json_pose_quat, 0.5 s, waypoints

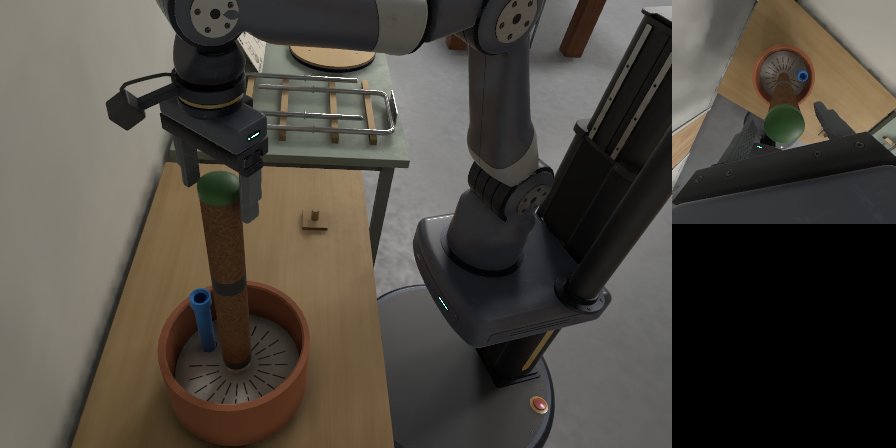R 562 94 445, 1 0 -100, 61 -80 1, 84. Base. Camera 591 545 839, -26 -66 -70, -95 29 8
{"arm": {"position": [0.562, 0.094, 0.445], "rotation": [0.003, 0.947, 0.320, 0.005], "gripper": 0.084}, "base": [0.000, 0.000, 0.000]}

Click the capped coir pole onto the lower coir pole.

{"arm": {"position": [0.514, 0.081, 0.493]}}
